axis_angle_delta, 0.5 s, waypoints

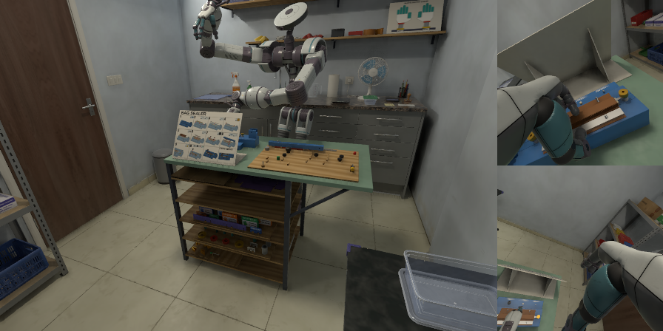R 650 -221 1494, 0 0 -100, 100 0 0, 119, tips 21 -14 152, 30 130 154, 6 130 155. L 630 -137 902, 16 -7 -98, -92 -38 -12, 16, tips 24 -33 133, 26 -83 135, 9 -54 93. Base. Camera 1834 1043 1395, -70 -58 -41, -63 78 -4

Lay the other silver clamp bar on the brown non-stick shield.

right position: -0.1 0.1 0.0; rotation: -0.44 -0.69 -0.57 0.1; thumb: 0.0 0.0 0.0
left position: 4.9 0.6 1.8; rotation: 0.75 0.32 0.57 1.0; gripper: 1.7; thumb: 0.0 0.0 -0.1; index: 0.0 0.0 0.0; middle: 0.0 0.0 0.0
base: 0.0 0.0 0.0
